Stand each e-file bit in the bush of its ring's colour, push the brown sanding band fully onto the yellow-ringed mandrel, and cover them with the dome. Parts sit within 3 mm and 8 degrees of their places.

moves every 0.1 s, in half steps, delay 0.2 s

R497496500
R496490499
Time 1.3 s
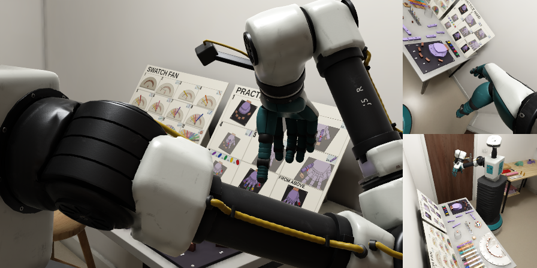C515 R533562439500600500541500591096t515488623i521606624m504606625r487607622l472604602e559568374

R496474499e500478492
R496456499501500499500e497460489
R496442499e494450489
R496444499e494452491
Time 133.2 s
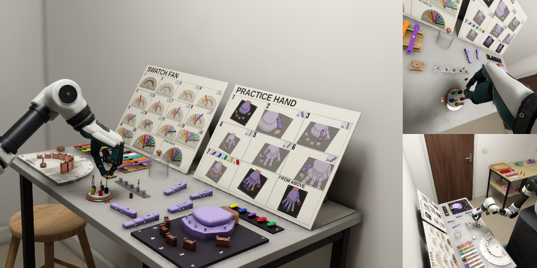C515 R449611559500600500598500518000t515537624i516556625m506544569r490541561l478540555e370606516

R497508500
R496510499
R496510499
R496508499
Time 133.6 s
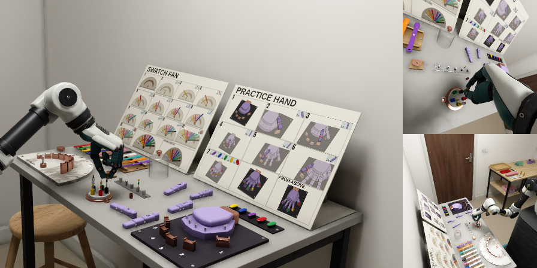C515 R449613559500600500598500518000t515537624i516556625m506544569r490541561l478540555e369606516

R497504500
hold
hold
hold
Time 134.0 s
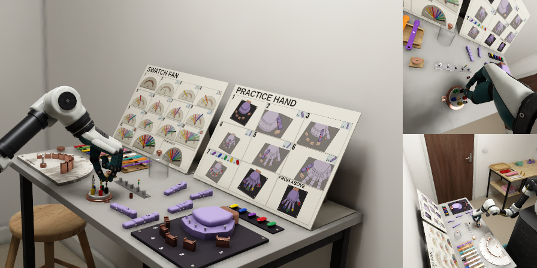C515 R449615558500600500598500518000t515537624i516556625m506544569r490541561l478540555e368606515

Rt500502500i500499500
Rt500501500
Rt500498500i500502500
Rt500496500i500504500
hold
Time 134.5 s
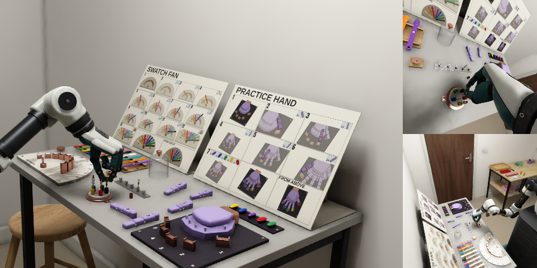C515 R449615558500600500598500518000t515537624i516556625m506544569r490541561l478540555e368606515

Rm500500501r500500501l500500501
Rt500498500i499502500m500500502r500500502l500500502
Ri499502500m500499503r500499503l501499503
R497490500500494500500m500499503r500499503l501499503
R497474500500480500500m500500502r500500502
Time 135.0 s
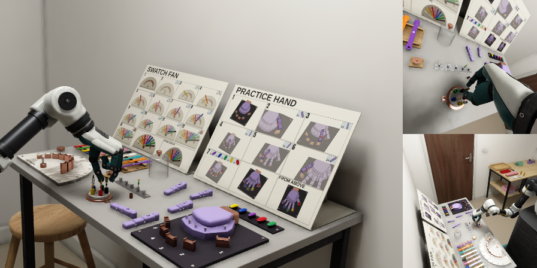C515 R449615558500600500598500518003t515533624i516560625m506544570r490541562l478540556e368606515

R506458506500466500500i500501500m500500502r500500502
R527450516501460499500
R552456530501458499500
R573472543500458500500
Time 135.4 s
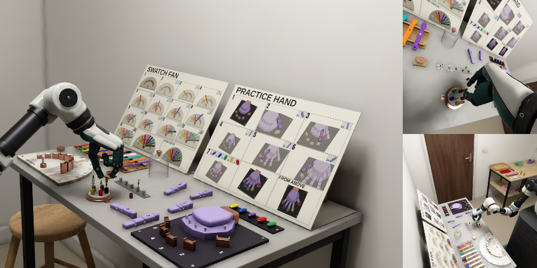C515 R449611558500600500596500529005t515532624i515562625m507543573r490540565l479539559e372605511

R577496547500458500500
R568520540500460500500
R546536527501460499500
R523544514501460499500
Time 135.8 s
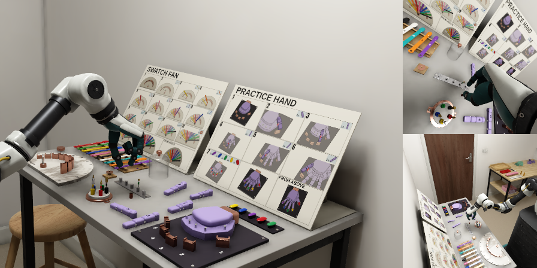C515 R461606565500600500584501555005t515532624i516562625m507543574r490540566l479539559e387598511

R506544503501466499500
R497538500501478499500
R497526500
hold
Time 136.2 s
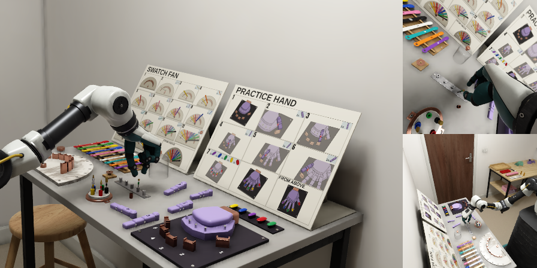C515 R468614569500600500567501575005t515532624i516562625m507543574r490540566l479539559e392596510

hold
hold
hold
hold
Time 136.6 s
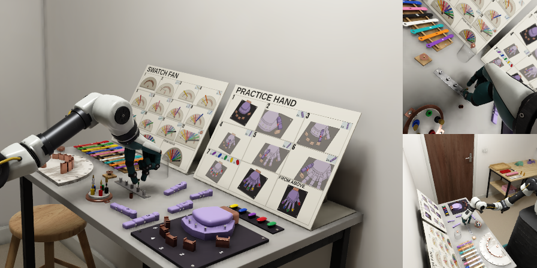C515 R468618569500600500564500577005t515532624i516562625m507543574r490540566l479539559e391596508

hold
Rt500504500i500496500
hold
Ri500496500
hold
Rt500502499i500497499m500500499r500500499l500500499
Rt500502500i500498500m500501501r499500500l500500501
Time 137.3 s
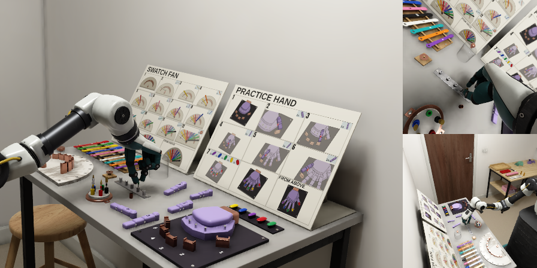C515 R468618569500600500564500577000t515536624i516558625m507543574r490540566l479539559e391596508

Ri500497499m500501500l500500499
Rt500501500m500500498r500501498
Rt500502499i500497499m500500497r500500497l500500497
Rm500500497
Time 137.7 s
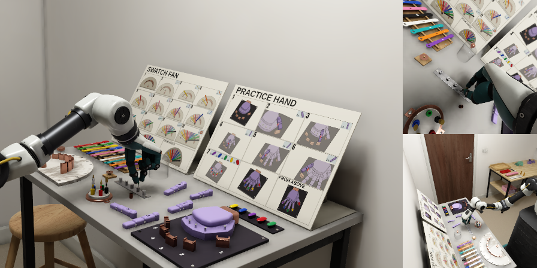C515 R468618569500600500564500577000t515537624i516556625m507544574r490540566l479539559e391596508

Rm500500498r500500498l500501498
Rm500500498
Rr500501499
Ri500499500
hold
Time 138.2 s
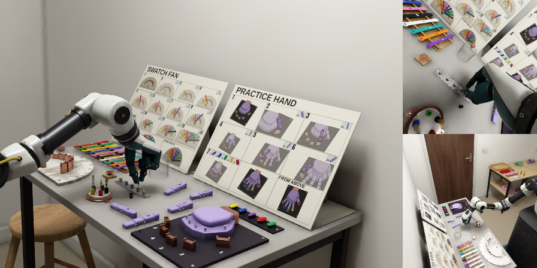C515 R468618569500600500564500577000t515537624i516555625m507544570r490540562l478540556e391596508

hold
Ri500498499
hold
hold
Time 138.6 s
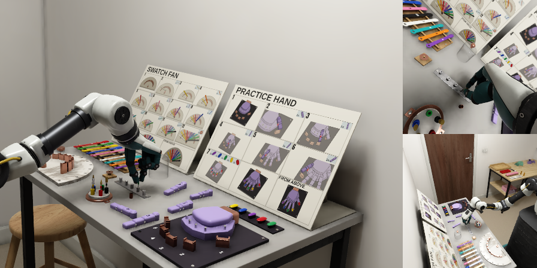C515 R468618569500600500564500577000t515537624i516555625m507544569r490541562l478540556e391596508

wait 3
R494496500
R493494501
R494490500
R496484501
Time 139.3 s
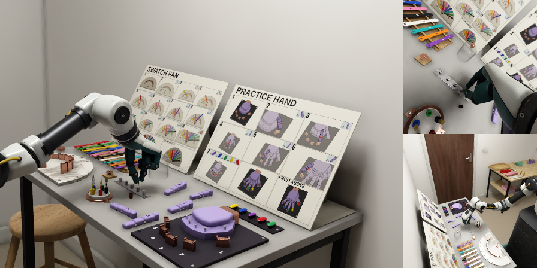C515 R468618569500600500564500577000t515537624i516555625m507544569r490541562l478540556e391596508

R497478500
R497472500500498500500
R493466499500486500500
R486462497500474500500
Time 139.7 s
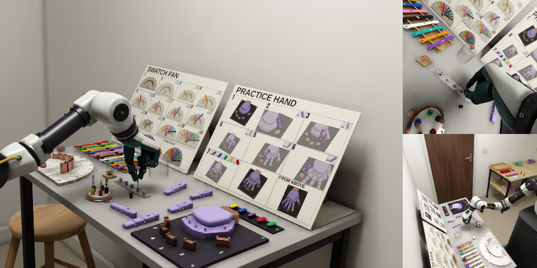C515 R467616569500600500564500577000t515537624i516555625m507544569r490541562l478540556e391596508

R466468491500466500500
R446480485500464500500
R432490480500464500500
R429494480500464500500
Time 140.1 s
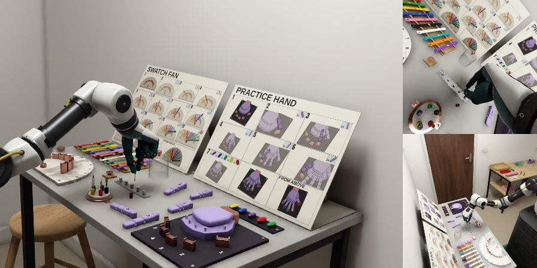C515 R465610568500600500553500585000t515537624i516555625m507544569r490541562l478540556e394593504

R435496482500464500500
R442498484499464501500
R453500487499464501500
R462500490501466501500
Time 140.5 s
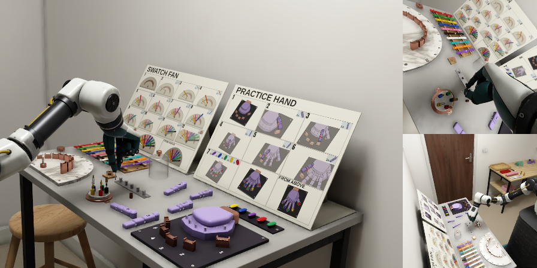C515 R452609565501600500530500595000t515537624i516555625m507544569r490541562l478540556e393591491

R472504494501476501500
R483506497
R492504500
hold
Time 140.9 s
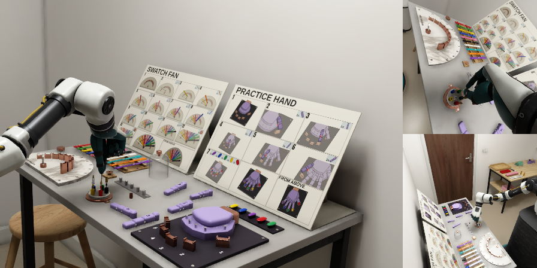C515 R444610562500600500508500600000t515537624i516555625m507544569r490541562l478540556e393587483

hold
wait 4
R500498503
R504500504
R506502506
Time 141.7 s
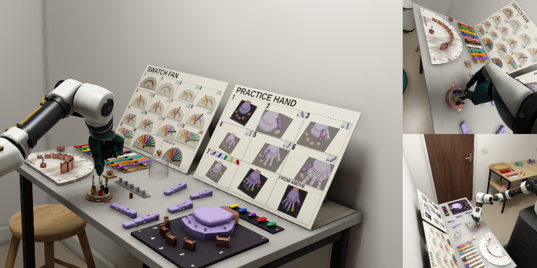C515 R444611562500600500508500600000t515537624i516555625m507544569r490541562l478540556e393587483

R506502506
R503502506
R500504503
R499506501
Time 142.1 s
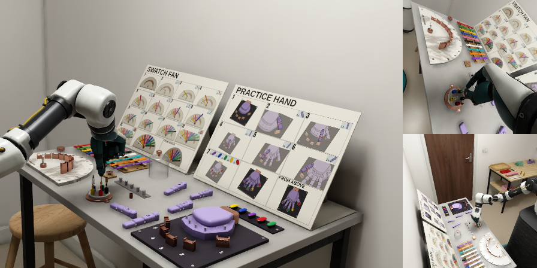C515 R445611563500600500508500600000t515537624i516555625m507544569r490541562l478540556e393588485

R497508500
R497510500
R496510499
R496508499
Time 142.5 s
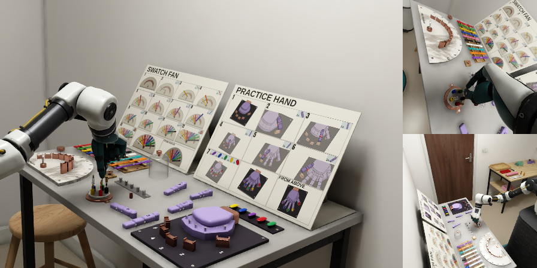C515 R445613563500600500508500600000t515537624i516555625m507544569r490541562l478540556e392589486

R496508499
hold
hold
hold
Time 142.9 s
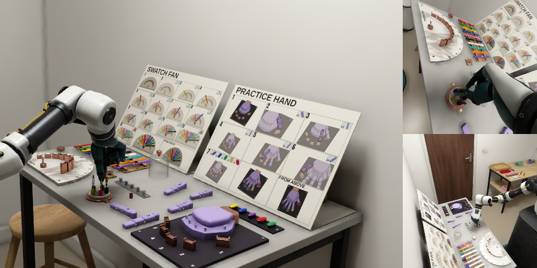C515 R445615563500600500508500600000t515537624i516555625m507544569r490541562l478540556e391590485

Rt501502500i500499500
Rt500501500i500499500
Rt500499500i500501500
Rt500496500i500503500
Rt500494500i499506500
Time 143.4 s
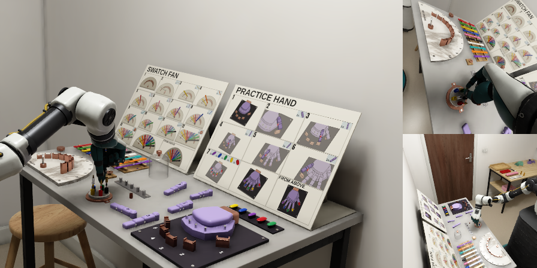C515 R445616563500600500508500600000t515537624i516555625m507544569r490541562l478540556e391590485

Rt500494500i499508500m500500502r500500502l500500501
Rl500499503
Rt500497500m500500502r500500502l501499503
R499492501500504500500m500500502r500500502
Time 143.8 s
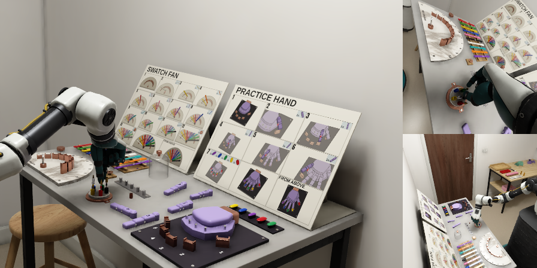C515 R445616563500600500508500600005t515532624i516560625m507544570r490541562l478540556e391590485

R503476500500516500500r500500502
R514464497500530500500t500499501m499500502l500500501
R545466492499538499500
R572482488499538499500
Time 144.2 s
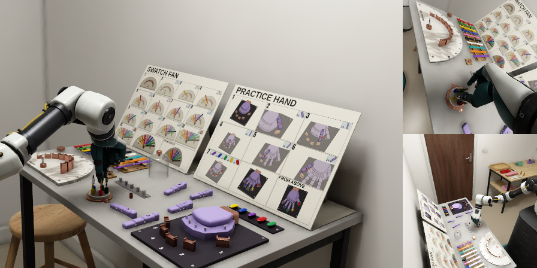C515 R445614563500600500512500599009t515529624i515564625m507544572r490541565l479539559e391590485

R585502487500538500500m500500501r500499501
R576520487501538499500
R548536492501540499500
R521544496499536499500
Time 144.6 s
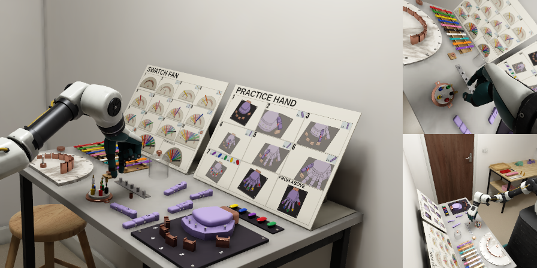C515 R457611560500600500537500593010t515529625i515564625m506544574r490541566l479539560e394588487

R503542500499522499500
R497530500
R497514500
R497504500
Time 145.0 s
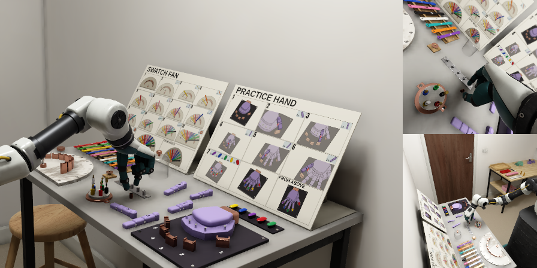C515 R464619559500600500557500582010t515528625i515564625m506544574r490540566l479539560e391592492

hold
hold
hold
hold
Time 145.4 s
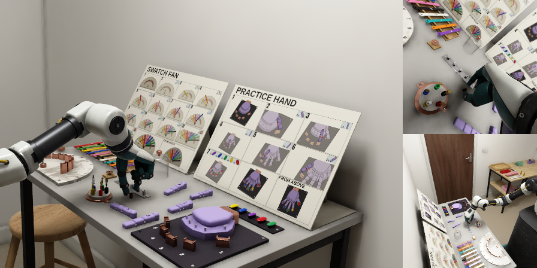C515 R464621559500600500557500582010t515528625i515564625m506544574r490540566l479539560e390593492

R497496500500502500500
hold
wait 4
R499506501t500506500i500497501
R500514503
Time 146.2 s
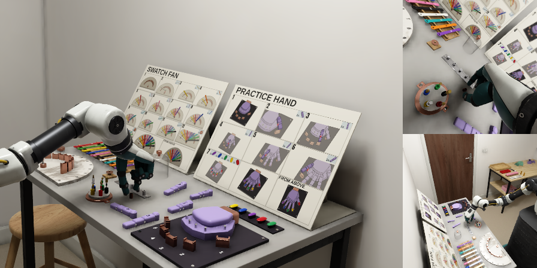C515 R464621559500600500558500582010t515528625i515564625m506544574r490540566l479539560e390593492

R500516503t500506499i500496500
R497510503i500495500
Rt500505498i501494498m500500499r500500499l500500499
R497500500t500502500i501496500m500499500l501500500
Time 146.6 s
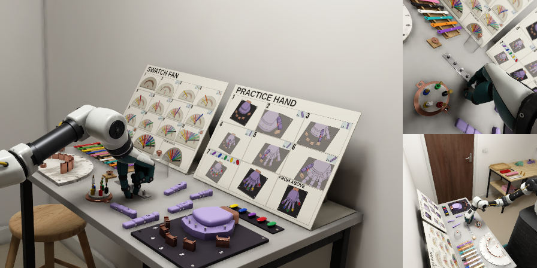C515 R464624559500600500558500582002t515535624i516561626m506544574r490540566l479539560e389594493

Rt500502500i501496499m500500499l500500499
Rt500504499i500496499m500500497r500500497l500500498
Rt501505498i501495498m500500497l500500497
Rm500500497r500500497
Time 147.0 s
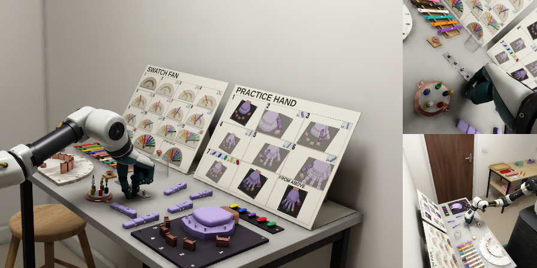C515 R464625559500600500558500582000t515536624i516557625m506543574r490540566l479539559e388595494

Rt501505499i501496499m500500497r500500497l501501498
Ri500496499m500500497l501501498
Rm500500497r500501498l500501498
R497488500
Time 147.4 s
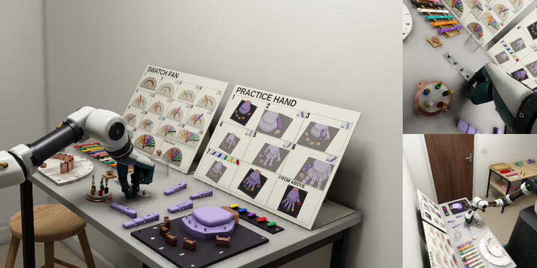C515 R464625559500600500558500582000t515537624i517556625m506544569r490540562l479540556e388595494

R497472500
R497450500500502500500m500500499r500501499l500500499
R496428501500506500500
R480420497500510500500
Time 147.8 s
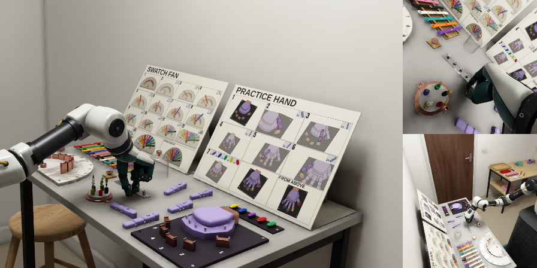C515 R464622559500600500558500582000t515537624i516557625m506544567r490541560l478540554e389594493

R452428494500512500500
R427450488500512500500
R417474487500512500500
R422490487500514500500
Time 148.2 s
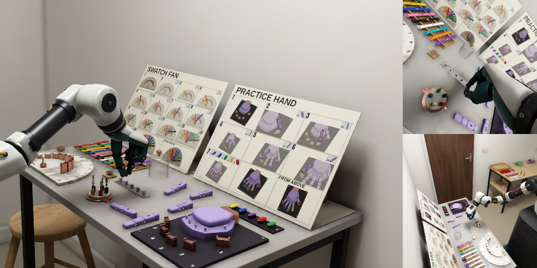C515 R459609558500600500563500578000t515537624i516557625m506544567r490541559l478540554e392591489

R431498489500514500500
R446498494500510500500
R463500497
R479500498
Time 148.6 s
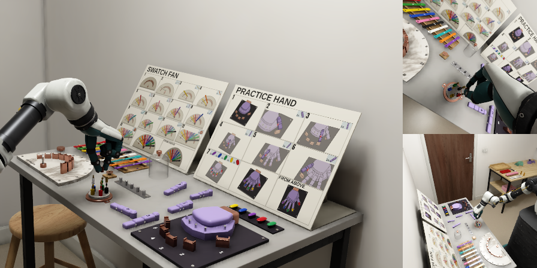C515 R445607556501600500570499572000t515537624i516557625m506544567r490541559l478540554e384592481

R489502500
hold
hold
hold
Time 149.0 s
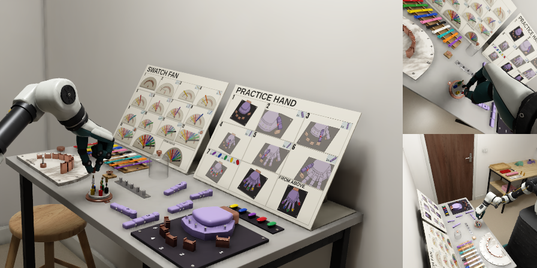C515 R441607555501600500570499571000t515537624i516557625m506544567r490541559l478540554e381593479

hold
hold
hold
R499498504
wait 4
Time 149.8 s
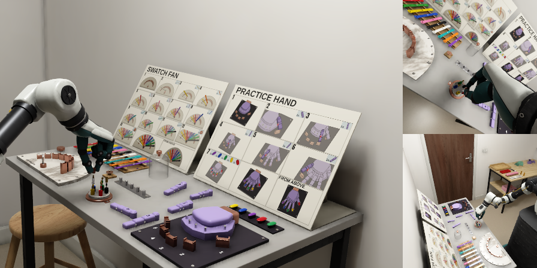C515 R441607555500600500570500571000t515537624i516557625m506544567r490541559l478540554e380593480

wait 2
R499500501
R497504500
R497508500
R496510501
R497512503
R499510501
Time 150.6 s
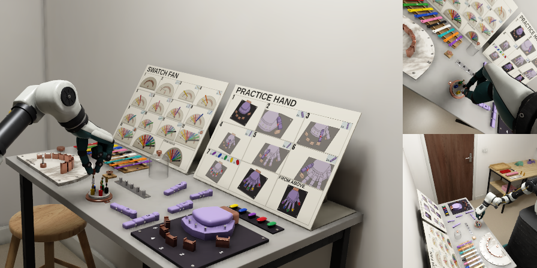C515 R441608555500600500570500571000t515537624i516557625m506544567r490541559l478540554e380594480

R499508501
R499508501
R499508501
R497508500
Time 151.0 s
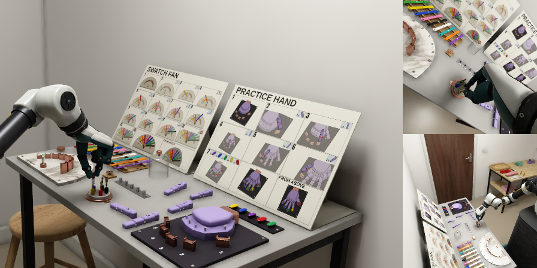C515 R441611555501600500570500571000t515537624i516557625m506544567r490541559l478540554e378595480

R497506500
R499504501
hold
hold
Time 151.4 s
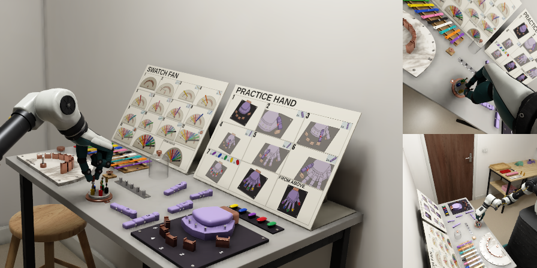C515 R441613555500600500570500571000t515537624i516557625m506544567r490541559l478540554e377595480

R499498501
hold
Ri501496499
Rt500502499i500498499
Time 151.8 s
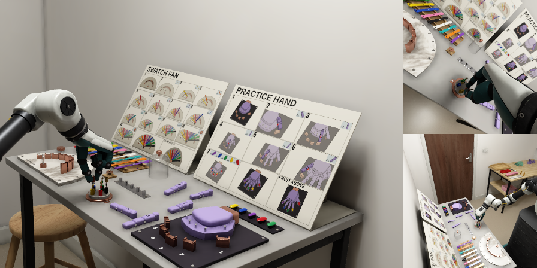C515 R441613555500600500570500571000t515537624i516556625m506544567r490541559l478540554e376596481

Rt500499500i500501500
Rt500497500i499502500
Rt500496500i499504500
Rt500496500i499504500
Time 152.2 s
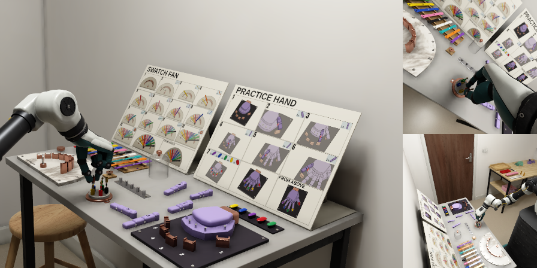C515 R441614555501600500570500571000t515536624i516557625m506544567r490541559l478540554e376596481

Ri499504500m500500502r500500502l500500502
Rt500498500m500501503r500499504l501498503
Ri500502500m500501504r500499505
R497492503t500499500m500501503r500499504l501499503
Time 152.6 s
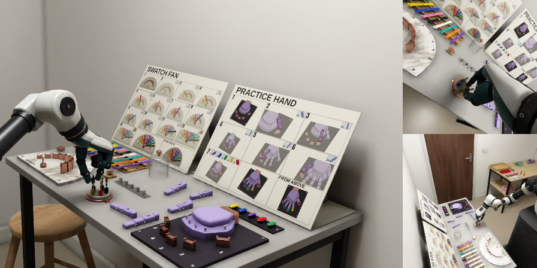C515 R441614555500600500570500571005t515532624i515561625m506544567r490541560l478540554e376596481

R497488503m500500502
R499482501m500500502
R496478499r500500501l500500501
R492480494m500500502l500500501
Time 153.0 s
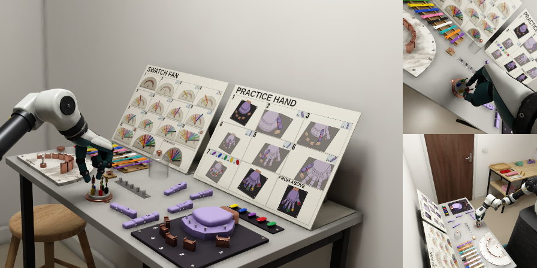C515 R441613555500600500570500571007t515531624i516563625m506545571r490540565l479539558e377596481

R485488490l500500501
R483494489m500499501
R486500491m500499501
R490506496
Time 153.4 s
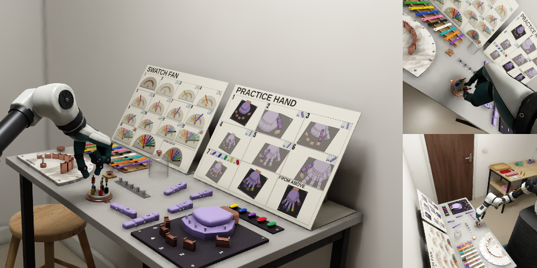C515 R439610554501600500570500571007t515531624i516563625m506545573r491540566l479539559e379592476

R494510500
R499512501
R499514501
R499514499
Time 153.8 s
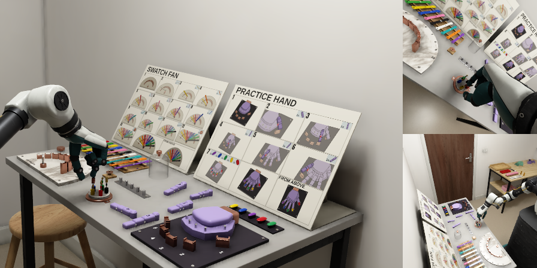C515 R438611552501600500570499571007t515531624i516563625m507544574r491540566l479539559e378590473

R499514499i499503501
hold
Ri499505502
Ri499505502
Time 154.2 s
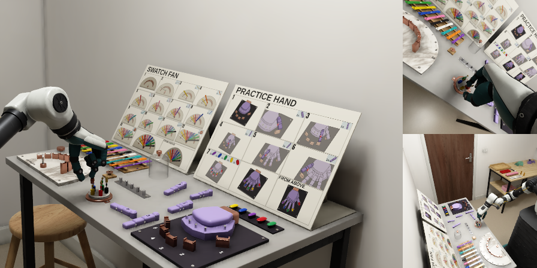C515 R437611553502600501570498571006t515531624i516560624m507544574r491540566l479539559e377591473

R500508497t500491501i498515502
R500498497t500489500i498519501
R499484499i499519500
R501466501i499515500
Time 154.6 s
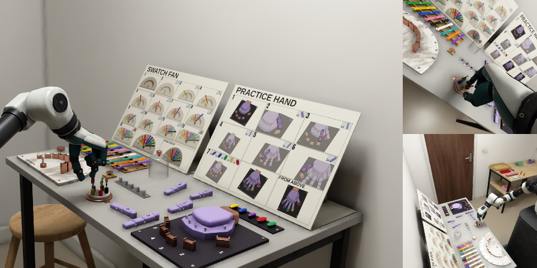C515 R437611553502600501570498571008t515529624i515563625m507544574r491540566l479539559e377591473

R504452510i501499499
R520452528i501494500
R538458550i501493500
R555474573
